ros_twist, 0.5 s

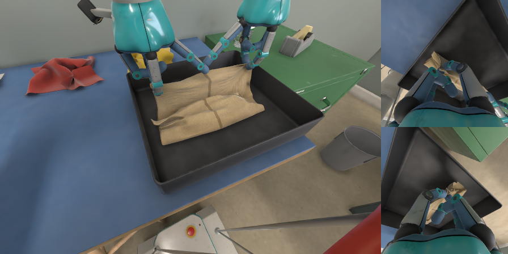R 374 -286 90, -2 0 -100, -99 16 2, 0, tips 0 -3 121, -17 0 79, 0 10 124, -98 0 107. L 374 -73 88, -1 -1 -100, 100 -8 -1, 0, tips 0 5 122, -17 0 79, 0 -8 122, -98 0 106. Base. Head -26 52. Camera 145 -33 253, 56 -27 -78, -44 -90 0

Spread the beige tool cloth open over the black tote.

right_twist: {linear: {x: -0.003, y: 0.000, z: 0.001}, angular: {x: 0.00, y: 0.00, z: 0.00}}
right_gripper: {position: 0.000}
right_thumb: {thumb_x: 0.000, thumb_y: 0.000, thumb_z: 0.000}
right_index: {index_x: 0.000, index_y: 0.000, index_z: 0.000}
right_middle: {middle_x: 0.000, middle_y: 0.000, middle_z: 0.000}
right_ring: {ring_x: 0.000, ring_y: 0.000, ring_z: 0.000}
left_twist: {linear: {x: -0.003, y: 0.000, z: 0.001}, angular: {x: 0.00, y: 0.00, z: 0.00}}
left_gripper: {position: 0.000}
left_thumb: {thumb_x: 0.000, thumb_y: 0.000, thumb_z: 0.000}
left_index: {index_x: 0.000, index_y: 0.000, index_z: 0.000}
left_middle: {middle_x: 0.000, middle_y: 0.000, middle_z: 0.000}
left_ring: {ring_x: 0.000, ring_y: 0.000, ring_z: 0.000}
cmd_vel: {linear: {x: 0.000, y: 0.000}, angular: {z: 0.000}}
head: {pan: 0.00, tilt: 0.00}
